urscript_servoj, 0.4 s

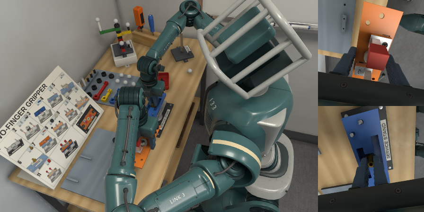R joints 110 29 -108 110 -76 77 -13, 402 -78 110, 1 0 -100, -100 0 -1, 11. L joints 118 56 -84 127 120 -103 -15, 310 202 248, 0 0 -100, -100 0 0, 57. Torso joints 315. Base. Camera 37 580 931, 30 -59 -75, -93 -35 -10
servoj([1.9201, 0.4986, -1.8781, 1.9197, -1.3286, 1.3399, -0.2275]) # right
rq_move(230) # right
servoj([2.0581, 0.9849, -1.4742, 2.2131, 2.0936, -1.7998, -0.2675]) # left
rq_move(122) # left
set_torso([0.315])
set_base([0.000, 0.000, 0.0000])

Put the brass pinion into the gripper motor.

servoj([1.9184, 0.4985, -1.8793, 1.9200, -1.3306, 1.3382, -0.2270]) # right
rq_move(195) # right
servoj([2.0591, 0.9843, -1.4734, 2.2120, 2.0949, -1.8009, -0.2674]) # left
rq_move(145) # left
